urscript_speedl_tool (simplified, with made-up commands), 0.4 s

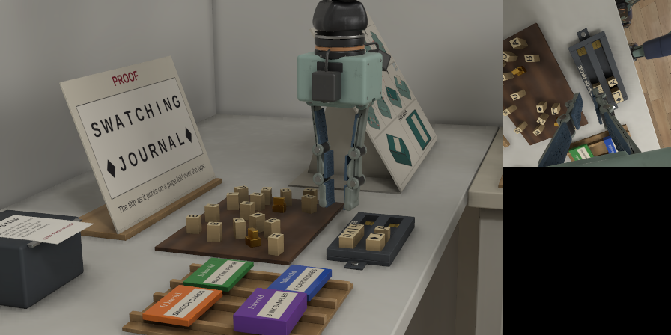R 107 302 1068, -1 100 0, 87 1 -50, 22. Camera 377, -1 24 97, 100 3 0

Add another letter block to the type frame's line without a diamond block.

speedl(in_tool([-0.097, -0.241, -0.001, 0.00, 0.00, 1.53]), a=5)
rq_move(214)
